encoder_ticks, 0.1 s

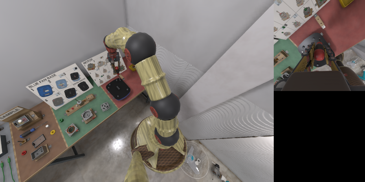R joints -13 25 18 76 0 60 26, 679 153 1047, 0 0 -100, -22 -98 0, 28. Torso joints 230. Camera 41 172 1704, 47 -16 -87, -32 -95 0
1898,2338,2257,2908,2048,2735,2342,28,230

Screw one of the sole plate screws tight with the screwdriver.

1900,2336,2261,2911,2050,2729,2703,0,230
